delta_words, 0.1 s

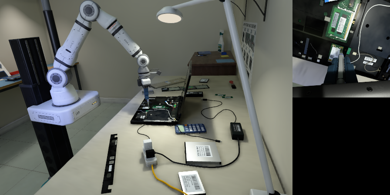R -35 411 1110, 0 100 0, 18 0 -98, 11. Base. Camera 505, -3 35 94, 100 9 0

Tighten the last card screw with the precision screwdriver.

R right 1 up 1 near 3 ccw 31 close 11 B500500500
